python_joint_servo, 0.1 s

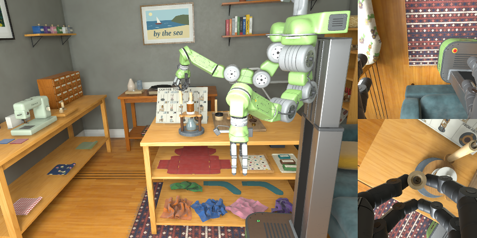R joints 7 28 61 31 113 133 -96, 645 -348 338, 20 -32 -93, -84 -54 0, 14, tips 18 -14 146, 18 15 146, -18 6 143, -18 -5 143. L joints 48 -25 85 58 73 -162 115, 325 475 218, 1 0 -100, 0 -100 0, 126, tips 18 74 147, 18 -74 147, -18 -74 147, -18 74 147. Torso joints 753. Base. Camera 394 1386 685, 15 -94 -31, -99 -14 -5
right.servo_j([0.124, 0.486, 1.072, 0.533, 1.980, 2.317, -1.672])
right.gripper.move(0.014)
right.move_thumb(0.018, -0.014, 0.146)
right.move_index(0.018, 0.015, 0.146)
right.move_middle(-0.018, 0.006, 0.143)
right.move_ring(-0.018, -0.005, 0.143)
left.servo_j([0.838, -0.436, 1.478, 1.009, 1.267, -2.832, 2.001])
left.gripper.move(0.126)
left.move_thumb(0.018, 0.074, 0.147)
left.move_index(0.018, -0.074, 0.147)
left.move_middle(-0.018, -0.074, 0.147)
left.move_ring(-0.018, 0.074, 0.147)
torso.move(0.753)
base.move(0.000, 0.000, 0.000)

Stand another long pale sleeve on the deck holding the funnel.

right.servo_j([0.124, 0.415, 1.004, 0.613, 2.049, 2.219, -1.590])
right.gripper.move(0.000)
right.move_thumb(0.018, 0.000, 0.140)
right.move_index(0.018, -0.005, 0.137)
right.move_middle(-0.018, -0.005, 0.137)
right.move_ring(-0.018, 0.005, 0.137)
